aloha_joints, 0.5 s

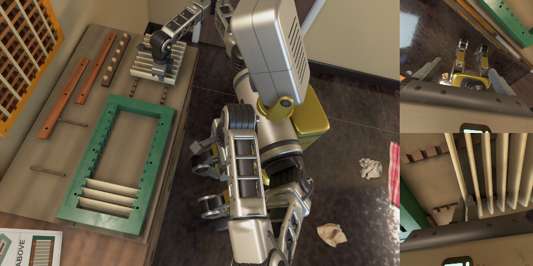R joints 78 88 -83 128 -95 89 -117, 309 -360 63, -2 -5 -100, -39 -92 6, 7. L joints 127 37 -77 130 -44 96 -81, 217 103 285, 0 0 -100, 0 -100 0, 110. Torso joints 363. Base. Camera 403 340 950, -20 -42 -89, -97 20 12
[2.222, 0.651, -1.349, 2.268, -0.774, 1.669, -1.420, 1.00, 1.354, 1.532, -1.449, 2.233, -1.665, 1.552, -2.039, 0.06, 0.363, 0.000, 0.000, 0.000]

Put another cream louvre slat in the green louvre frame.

[2.222, 0.652, -1.352, 2.270, -0.776, 1.667, -1.421, 1.00, 1.511, 1.365, -1.396, 2.225, -1.505, 1.625, -1.880, 0.00, 0.364, 0.000, 0.000, 0.000]
